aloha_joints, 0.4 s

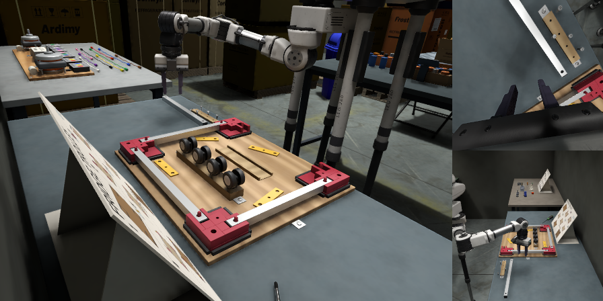R joints 58 100 -82 102 -79 96 -29, 733 -50 116, 0 0 -100, -97 26 0, 42. Torso joints 560. Base. Camera 996 999 420, -37 -81 -45, -92 40 5
[1.008, 1.746, -1.430, 1.783, -1.373, 1.670, -0.508, 0.39, 0.560, 0.000, 0.000, 0.000]

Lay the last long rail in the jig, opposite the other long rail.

[1.006, 1.747, -1.431, 1.783, -1.373, 1.670, -0.507, 0.39, 0.560, -0.020, -0.002, -0.047]
